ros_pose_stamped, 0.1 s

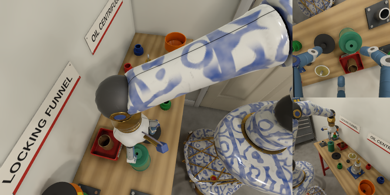R 525 32 195, 0 -1 -100, 93 38 -1, 88, tips 0 -52 146, 45 26 146, -45 26 146. Base. Camera 474 164 665, 3 -51 -86, -100 4 -6
pose: {position: {x: 0.5252, y: 0.0316, z: 0.1946}, orientation: {x: -0.558, y: -0.830, z: 0.004, w: 0.000}}
gripper: {position: 0.0884}
thumb: {thumb_x: 0.0000, thumb_y: -0.0525, thumb_z: 0.1463}
index: {index_x: 0.0449, index_y: 0.0260, index_z: 0.1463}
middle: {middle_x: -0.0453, middle_y: 0.0261, middle_z: 0.1464}
base: {forward: 0.0000, left: 0.0000, turn_left: 0.000}

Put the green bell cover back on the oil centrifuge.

pose: {position: {x: 0.5300, y: 0.0596, z: 0.1774}, orientation: {x: -0.558, y: -0.830, z: 0.002, w: -0.003}}
gripper: {position: 0.0886}
thumb: {thumb_x: 0.0000, thumb_y: -0.0526, thumb_z: 0.1463}
index: {index_x: 0.0452, index_y: 0.0262, index_z: 0.1463}
middle: {middle_x: -0.0452, middle_y: 0.0265, middle_z: 0.1461}
